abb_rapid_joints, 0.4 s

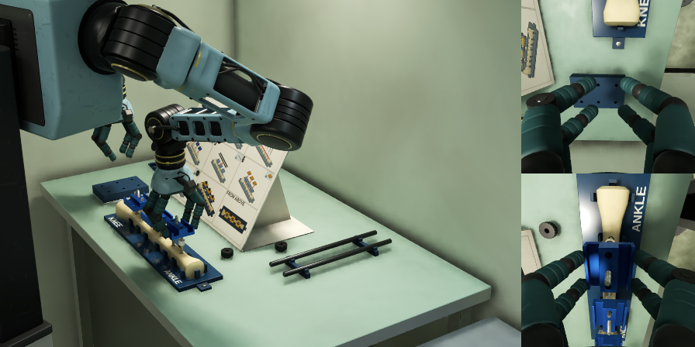R joints 55 29 -101 114 -132 80 109, 298 -49 92, 4 -1 -100, -96 28 -4, 47, tips 18 -31 131, 19 33 131, -19 32 131, -19 -31 131. L joints 90 59 -122 106 -100 59 -148, 422 278 140, 0 0 -100, -95 30 0, 24, tips 19 20 131, 19 -20 131, -19 -19 131, -19 20 131. Torso joints 907. Base. Camera -709 -1137 795, 71 60 -37, 65 -76 0
T_ROB_R: MoveAbsJ [55.4,28.6,-100.8,113.8,-131.8,80.1,108.9], vmax, fine, tool0;
T_ROB_R: g_MoveTo 47.3;
T_ROB_R: Set_thumb [18.5,-30.9,130.8];
T_ROB_R: Set_index [18.6,32.6,131.0];
T_ROB_R: Set_middle [-18.6,32.2,131.0];
T_ROB_R: Set_ring [-18.6,-31.3,131.1];
T_ROB_L: MoveAbsJ [90.4,59.1,-122.5,106.5,-100.0,58.9,-147.6], vmax, fine, tool0;
T_ROB_L: g_MoveTo 24.4;
T_ROB_L: Set_thumb [18.6,20.3,130.6];
T_ROB_L: Set_index [18.6,-20.4,130.8];
T_ROB_L: Set_middle [-18.6,-19.5,131.0];
T_ROB_L: Set_ring [-18.6,19.7,131.0];
Set_torso [907.3];
Set_base [0.0,0.0,0.0];

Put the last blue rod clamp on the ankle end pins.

T_ROB_R: MoveAbsJ [54.2,28.2,-101.4,112.3,-132.9,79.1,109.7], vmax, fine, tool0;
T_ROB_R: g_MoveTo 32.1;
T_ROB_R: Set_thumb [18.5,-24.4,129.7];
T_ROB_R: Set_index [18.6,20.6,129.0];
T_ROB_R: Set_middle [-18.6,19.7,129.0];
T_ROB_R: Set_ring [-18.6,-20.2,129.1];
T_ROB_L: g_MoveTo 24.6;
T_ROB_L: Set_thumb [18.7,19.8,130.5];
T_ROB_L: Set_middle [-18.6,-19.4,130.9];
T_ROB_L: Set_ring [-18.6,20.1,131.1];
Set_base [0.1,0.1,0.0];
